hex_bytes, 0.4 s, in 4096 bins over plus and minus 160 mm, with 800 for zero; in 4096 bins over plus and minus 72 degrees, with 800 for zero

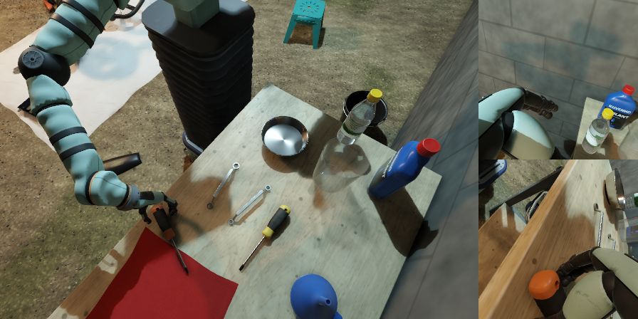R -239 700 177, 5 91 -42, 85 18 49, 52, tips 13 8 104, 18 72 105, 4 73 105. L 230 355 666, -11 64 -76, -98 -18 -1, 81, tips 13 10 103, 18 -89 104, 3 -89 105. Camera 720, -2 89 45, 100 2 0

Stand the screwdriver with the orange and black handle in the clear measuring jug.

8037FB81D80080080084A8008388007FC7C27FF8017B58017FD7FE7FC800800800000800800800800800800800800800
